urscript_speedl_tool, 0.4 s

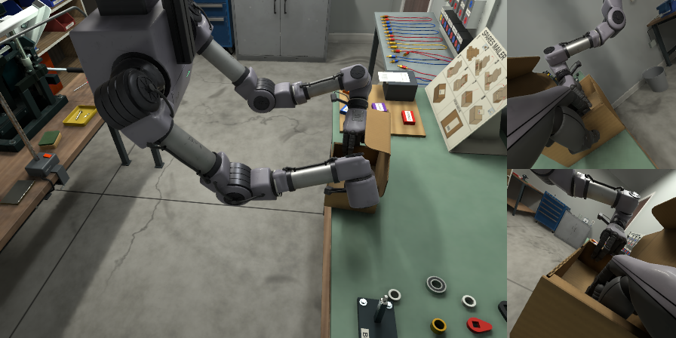R 252 807 788, 3 94 33, 26 -32 91, 0, tips 21 44 81, 21 50 125, 5 43 74, -11 40 66, -27 37 60. L 268 774 926, -4 97 -24, 25 25 94, 6, tips 15 -39 123, 22 -60 126, 5 -60 125, -12 -43 53, -28 -40 51. Base. Camera 1660, -4 67 74, 100 5 0

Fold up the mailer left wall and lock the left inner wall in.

speedl(in_tool([0.000, 0.000, 0.000, 0.00, 0.00, 0.00]), a=5) # right
rq_move(255) # right
set_thumb([0.000, 0.000, 0.000]) # right
set_index([0.000, 0.000, 0.000]) # right
set_middle([0.000, 0.000, 0.000]) # right
set_ring([0.000, 0.000, 0.000]) # right
set_little([0.000, 0.000, 0.000]) # right
speedl(in_tool([0.000, 0.000, 0.000, 0.00, 0.00, 0.00]), a=5) # left
rq_move(225) # left
set_thumb([0.000, 0.011, 0.000]) # left
set_index([0.000, -0.011, -0.001]) # left
set_middle([0.000, -0.012, 0.000]) # left
set_ring([0.000, 0.000, 0.000]) # left
set_little([0.000, 0.000, 0.000]) # left
set_base([0.000, 0.000, 0.000])
